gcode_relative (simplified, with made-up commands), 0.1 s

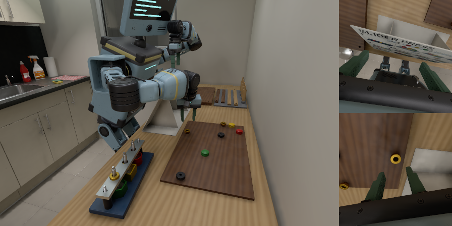R 425 -208 96, -6 20 -98, -95 -32 -1, 45. L 289 76 313, 0 0 -100, 0 -100 0, 110. Base. Camera 583 -1018 478, -28 88 -39, 96 29 -3

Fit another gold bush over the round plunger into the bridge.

T1 G91 G1 X0.0 Y-0.1 Z-0.6
